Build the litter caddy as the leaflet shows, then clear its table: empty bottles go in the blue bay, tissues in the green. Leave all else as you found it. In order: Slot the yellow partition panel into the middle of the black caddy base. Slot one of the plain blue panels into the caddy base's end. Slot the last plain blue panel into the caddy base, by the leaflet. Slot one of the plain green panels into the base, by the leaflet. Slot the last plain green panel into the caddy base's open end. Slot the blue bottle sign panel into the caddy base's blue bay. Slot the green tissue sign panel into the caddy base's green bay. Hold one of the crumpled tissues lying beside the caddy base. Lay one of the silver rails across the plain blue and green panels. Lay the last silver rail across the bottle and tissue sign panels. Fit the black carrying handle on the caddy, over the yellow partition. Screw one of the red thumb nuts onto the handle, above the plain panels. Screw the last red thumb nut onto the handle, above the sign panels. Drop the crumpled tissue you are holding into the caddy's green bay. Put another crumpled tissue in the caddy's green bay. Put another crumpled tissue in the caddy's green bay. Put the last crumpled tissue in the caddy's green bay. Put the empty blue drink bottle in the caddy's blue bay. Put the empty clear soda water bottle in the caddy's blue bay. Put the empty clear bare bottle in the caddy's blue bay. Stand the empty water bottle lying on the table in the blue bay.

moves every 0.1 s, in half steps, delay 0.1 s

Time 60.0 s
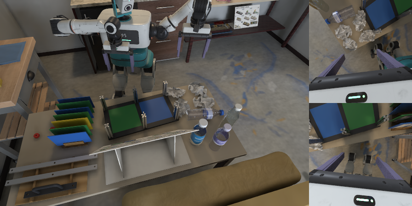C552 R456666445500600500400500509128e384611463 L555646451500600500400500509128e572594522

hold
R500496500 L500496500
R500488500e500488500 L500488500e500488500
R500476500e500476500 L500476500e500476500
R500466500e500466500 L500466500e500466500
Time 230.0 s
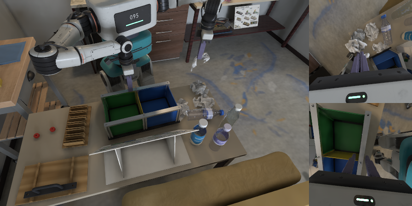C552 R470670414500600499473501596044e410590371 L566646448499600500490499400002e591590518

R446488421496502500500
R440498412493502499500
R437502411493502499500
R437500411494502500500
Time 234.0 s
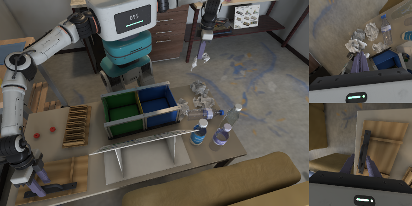C552 R390696292505596471483530594046e376607382 L566646448499600500490500400002e591590518

R501506497500500500460
R500502500
hold
R500500500500500500471
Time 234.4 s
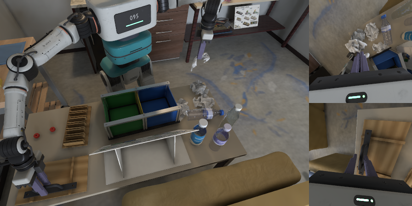C552 R390698291505595471483530594019e377608381 L566646448499600500490500400002e591590518

R500500500
hold
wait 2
R496484506
R493464514
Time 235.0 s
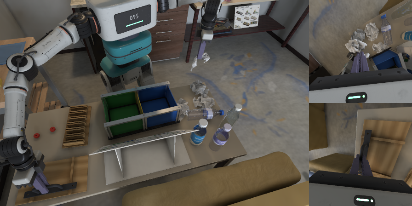C552 R390698291505595471483530594010e377608381 L566646448499600500490500400002e591590518

R488440522
R484422528
R481412534
R480408536
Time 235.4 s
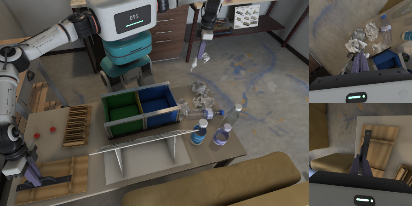C552 R387683297505595470483530594010e368603387 L566646448499600500490500400002e591590518

R481404538
R486406538502502499500
R499420544502506499500
R518440549500512500500
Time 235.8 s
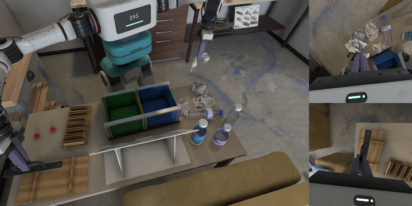C552 R383663305505595470484530594010e358600396 L566646448499600500490500400002e591590518

R542464554500520500500
R564484560502528499500
R574496565502532499500
R579500565502532499500
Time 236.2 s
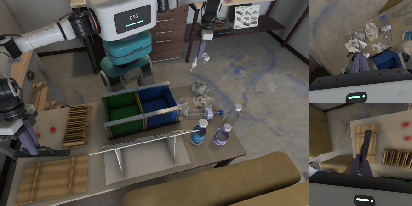C552 R393656318500595469500531595010e354601401 L566646448499600500490500400002e591590518

R579502567502532499500
R579502567502532499500
R579500565500532500500
R581500566500534500500e534482462 Le500502500
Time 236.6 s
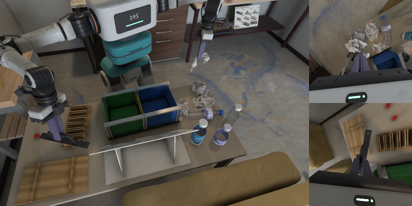C552 R408656331493595470520531593010e356600398 L566646448499600500490500400002e591590518

R579500567502534499500e542476459
R579500567501534497500e549474456
R579502567502534499500
R579500567502532499500
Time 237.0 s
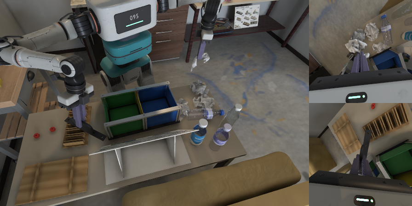C552 R428656347485595473546531583010e365596389 L566646448499600500490500400002e591591518

R579500567500532500500
R579500567499534498500
R580500569501534497500
R580500569501534497500
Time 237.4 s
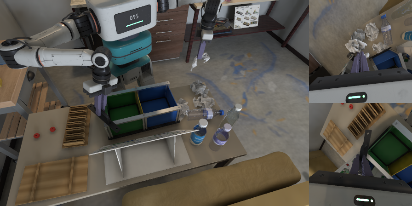C552 R446656362479595478565531569010e382591379 L566646448499600500490500400002e591591518

R578502567500534500500e603480472
R579500567500532500500e605478481
R581500566499532498500
R579500567501534497500e599480498
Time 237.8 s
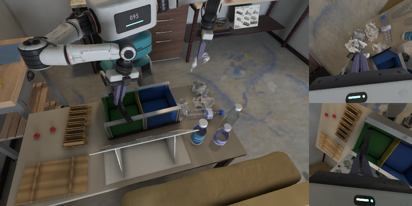C552 R463656378474595484580531551010e405587372 L566646448499600500490500400002e591591518

R577500566501532497500e596472508
R571500562499530498500e587480512
R557508548500524500500e569494510
R540518533502516499500e548508506
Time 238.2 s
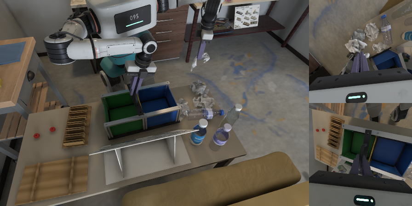C552 R479657392471595490590531531010e427583374 L566646448499600500490500400002e591591518

R523526519501508497500
R509526507
R501516502
R499506498500500500500
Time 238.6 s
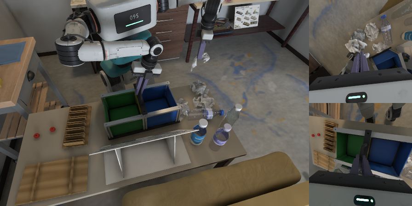C552 R484662395471595492592530526010e434585374 L566646448499600500490500400002e591591518

R499500498
hold
hold
R498502501
R496506502
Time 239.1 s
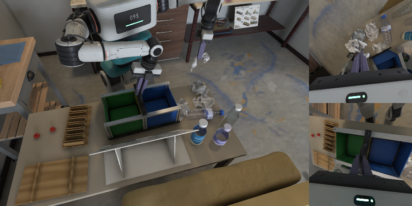C552 R484662395471595492592530526010e434585374 L566646448499600500490500400002e591591518

R496510502
R498510501
R500510500
R500510500
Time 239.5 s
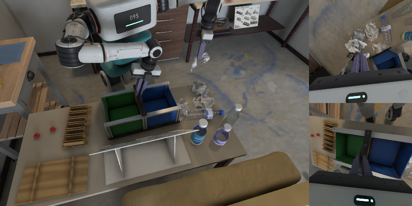C552 R483664395471595492592530526010e434586374 L566646448499600500490500400002e591591518

R500508500
R501508502
R501510502
R500510500
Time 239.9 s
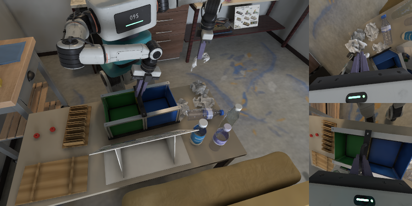C552 R483666396471595492592530526010e434587374 L566646448499600500490500400002e591591518

R500508500
R500508500
hold
hold
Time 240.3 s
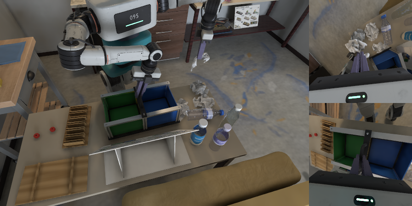C552 R483668396471595492592530526010e434588374 L566646448499600500490500400002e591591518

hold
R500500500500500500535
hold
hold
hold
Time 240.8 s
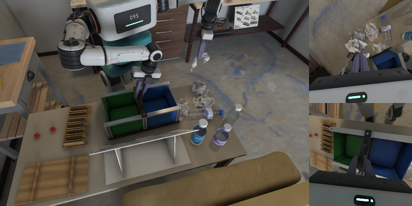C552 R483668396471595492592530526021e434588374 L566646448499600500490500400002e591591518

hold
hold
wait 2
R504484500
R510464502
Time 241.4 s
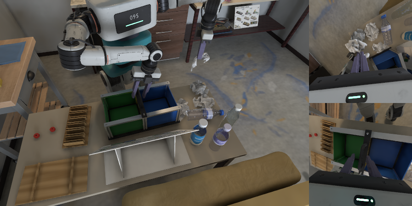C552 R483668396471595492592530526045e434588374 L566646448499600500490500400002e591591518

R510448502
R502442499500498500503
R482460494499490498500
R462480486499482498500
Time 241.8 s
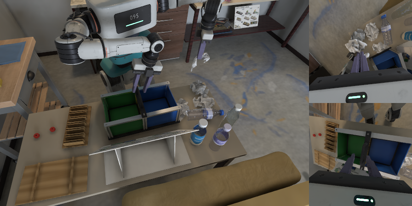C552 R484657396472596492591530528045e434584375 L566646448499600500490500400002e591591518

R439494478501474497500
R424498473503468497500
R417500472505466496500
R417500472503464497500
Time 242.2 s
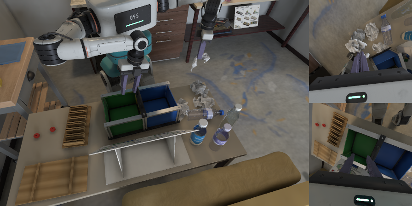C552 R472655391476596487586527544048e419583373 L566646448499600500490499400002e591591518

R414500471503464497500
R414500471503464497500e379516526
R415502472504464498500e378522535
R413500473504464498500e384530548
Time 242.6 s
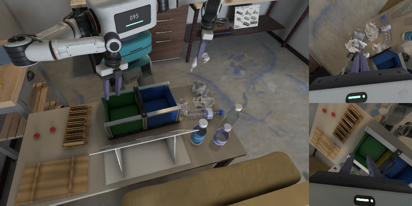C552 R451655384485597484569522569048e392586376 L566647448499600500490499400002e591591518

R413500473506464498500e381534562
R414502475506462498500
R415500477504462498500
R413500478504464500500
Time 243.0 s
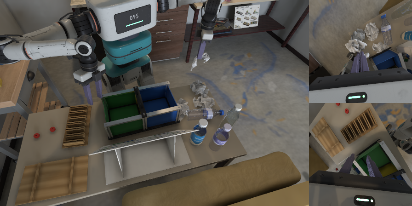C552 R432656378492598484547518586048e366594389 L566646448499600500490499400002e591591518

R411500478504464500500
R412500480506464500500
R412500480506462500500
R413500482504462500500e464538580
